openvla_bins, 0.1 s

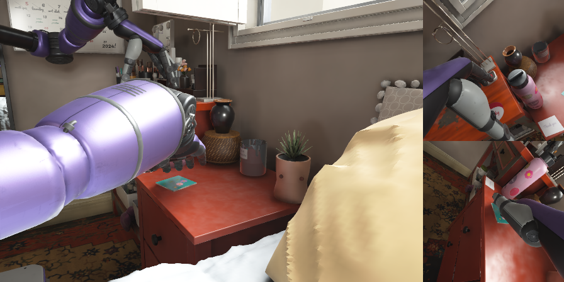R -100 176 814, 9 94 33, -12 -31 94, 51, tips 97 182 130, 46 250 172, 8 268 178, -30 254 170, -69 214 149. L -240 -216 1137, 0 97 23, -86 12 -49, 168, tips 26 19 216, 37 -182 218, 7 -183 219, -22 -184 213, -49 -181 180. Camera 981, 0 -97 -23

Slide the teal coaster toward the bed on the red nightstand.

127 130 131 128 126 128 78 128 128 128 128 128 128 128 128 128 128 128 128 128 128 128 128 128 128 128 128 128 255 128 128 128 128 128 128 128 128 128 128 128 128 128 128 128
